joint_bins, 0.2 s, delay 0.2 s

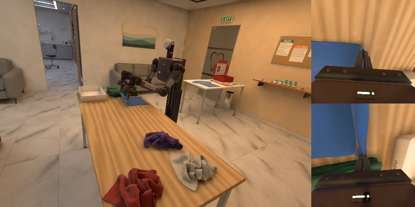R joints 26 -7 -7 90 -19 -105 -61, 589 -120 890, 21 0 -98, 98 -3 21, 3. L joints 32 0 -26 85 37 -106 76, 597 106 890, 21 -1 -98, 98 -3 21, 4. Torso joints 710. Base. Camera 1164 1453 1423, -52 -77 -36, -84 52 11

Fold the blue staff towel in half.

111 136 117 159 138 129 127 10 117 144 116 159 133 128 138 2 128 128 128 128
